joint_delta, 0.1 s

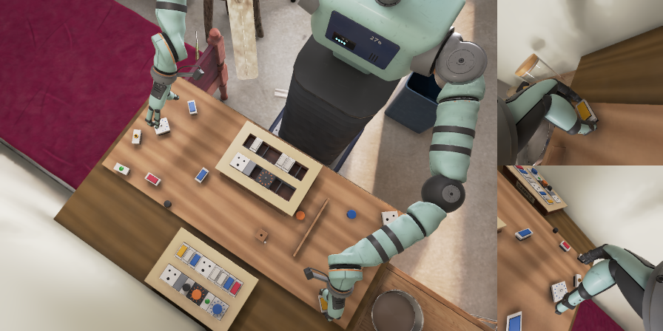R joints -39 137 29 107 96 -32 61, 508 -351 173, 0 0 -100, 100 0 0, 81, tips 13 -10 103, 18 89 104, 3 90 105. L joints 75 43 -70 54 69 -74 104, 699 303 45, 9 -10 -99, -73 -69 0, 27, tips 13 -12 105, 13 -66 106, 5 -37 62. Torso joints 256. Base. Camera 708 57 1107, -20 -13 -97, -55 83 0

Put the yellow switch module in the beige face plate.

Rt500500500i500500500 L500503500506501496504484t500488498i501512498m500500497 B500500500
